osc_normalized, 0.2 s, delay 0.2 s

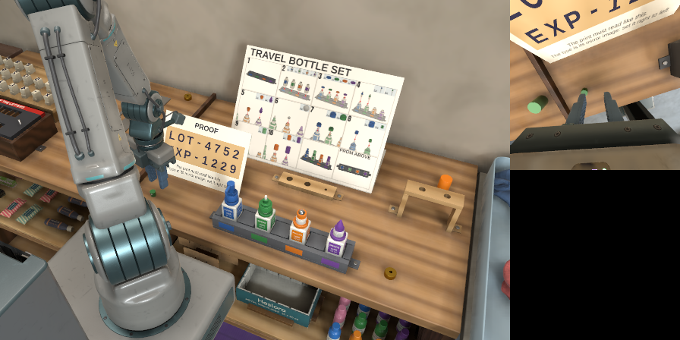R 363 185 66, 0 0 -100, -25 -97 0, 31. Base. Camera -251 -364 832, 66 31 -68, 42 -91 0

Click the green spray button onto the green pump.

[0.001, 0.012, -0.014, 0.000, 0.000, 0.000, 0.44, 0.000, 0.000, 0.000]
